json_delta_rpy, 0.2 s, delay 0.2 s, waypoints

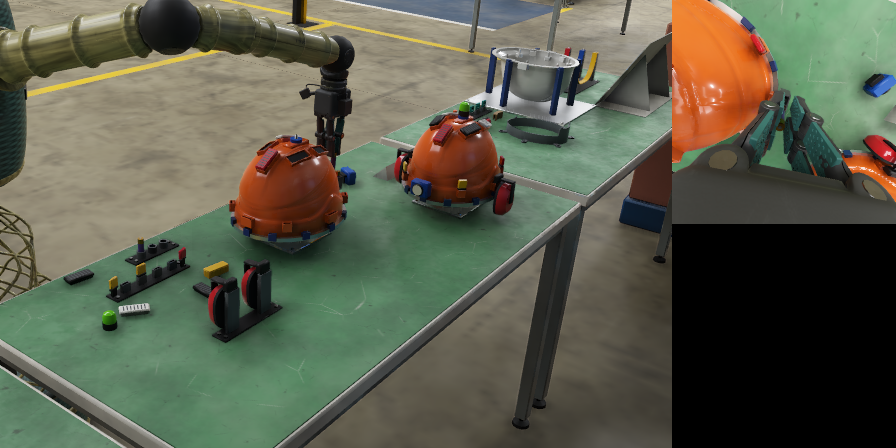R 892 -306 173, -4 -4 -100, 82 57 -6, 11. Base. Camera 242 -2090 875, 32 84 -43, 94 -33 5

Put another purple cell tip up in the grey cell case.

{"arm": {"position": {"x": -1.0, "y": -1.0, "z": -12.9}, "rotation": {"roll": 0.0, "pitch": -0.1, "yaw": 0.0}, "grip": 0.00}, "base": {"forward": -0.1, "left": 0.0, "turn_left": 0.0}}
